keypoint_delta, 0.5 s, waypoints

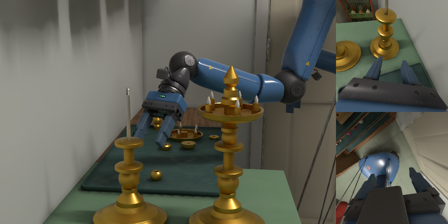R 495 388 1793, 0 100 0, 49 0 87, 94. L -44 307 1062, -38 70 -60, -85 0 53, 52. Base. Camera 1230, 0 22 98, 100 0 0

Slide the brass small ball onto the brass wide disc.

R500500500 L523579580487500524475500507
